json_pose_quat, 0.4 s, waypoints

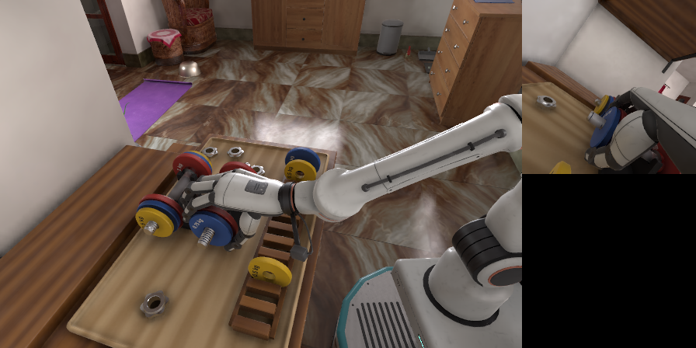R 668 -59 73, 53 -16 -83, 79 -26 56, 98, tips 38 14 178, 33 125 178, 6 140 178, -18 140 172, -40 147 146. Base. Camera 544 378 596, 2 -76 -65, -100 1 -4
{"arm": {"position": [0.668, -0.059, 0.073], "rotation": [0.232, 0.774, 0.563, 0.176], "gripper": 0.098, "thumb": [0.038, 0.014, 0.178], "index": [0.033, 0.125, 0.178], "middle": [0.006, 0.140, 0.178], "ring": [-0.018, 0.140, 0.172], "little": [-0.040, 0.147, 0.146]}, "base": [0.000, 0.000, 0.000]}

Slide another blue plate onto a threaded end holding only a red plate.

{"arm": {"position": [0.666, -0.061, 0.076], "rotation": [0.231, 0.775, 0.561, 0.177], "gripper": 0.116, "thumb": [0.032, -0.001, 0.179], "index": [0.033, 0.137, 0.178], "middle": [0.006, 0.138, 0.178], "ring": [-0.018, 0.139, 0.172], "little": [-0.040, 0.139, 0.150]}, "base": [0.000, 0.000, -0.001]}
